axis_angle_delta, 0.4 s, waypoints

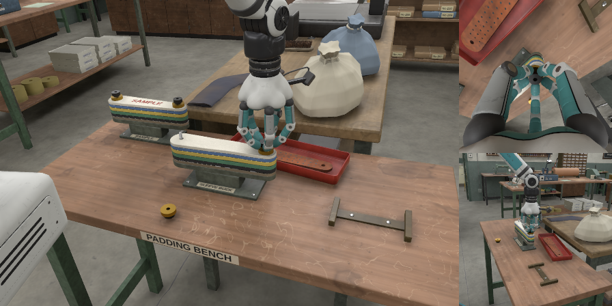R 547 -312 936, 0 0 -100, -92 39 0, 23, tips 0 -19 147, 17 -5 146, 10 16 146, -12 16 146, -19 -6 147. Base. Camera -136 -369 1333, 83 17 -53, 16 -99 -6

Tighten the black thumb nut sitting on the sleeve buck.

position: 0.0 0.0 0.0; rotation: 0.00 0.00 1.00 23.8; gripper: 4.0; thumb: 0.0 -0.9 -0.1; index: 0.7 -0.2 0.0; middle: 0.6 0.7 0.0; ring: -0.4 0.6 0.0; little: -0.8 -0.2 -0.1
base: 0.0 0.0 0.0
